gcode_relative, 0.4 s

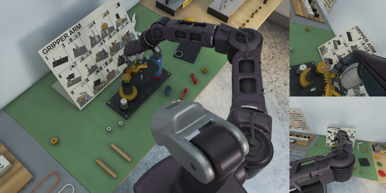R 576 -156 215, 0 1 -100, 58 81 1, 6, tips 13 28 104, 20 47 105, 5 47 105, -8 36 48, -18 35 44. Base. Camera -8 121 1022, 46 -26 -85, -49 -87 0

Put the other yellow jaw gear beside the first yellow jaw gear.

G91 G1 X-0.1 Y-26.6 Z-29.2 A-0.1 B-0.4 C4.4 S0.0
M100 (thumb) -0.3 -1.3 0.3
M100 (index) -0.2 2.1 0.0
M100 (middle) 0.6 2.8 0.9
M100 (ring) 0.1 -1.1 3.4
M100 (little) -0.8 -0.9 2.6
